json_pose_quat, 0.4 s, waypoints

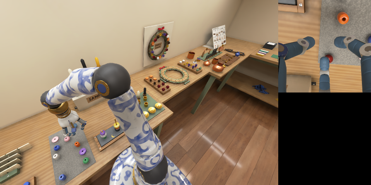R 459 204 108, 0 0 -100, 42 91 0, 37, tips 0 -27 147, 23 13 147, -23 13 147. Base. Camera 6 101 682, 58 -43 -69, -60 -80 0
{"arm": {"position": [0.459, 0.204, 0.108], "rotation": [0.001, 0.213, 0.977, 0.001], "gripper": 0.037, "thumb": [0.000, -0.027, 0.147], "index": [0.023, 0.013, 0.147], "middle": [-0.023, 0.013, 0.147]}, "base": [0.000, 0.000, 0.000]}

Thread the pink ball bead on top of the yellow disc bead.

{"arm": {"position": [0.498, 0.288, 0.068], "rotation": [0.002, 0.189, 0.982, 0.004], "gripper": 0.038, "index": [0.024, 0.014, 0.147], "middle": [-0.024, 0.014, 0.147]}}
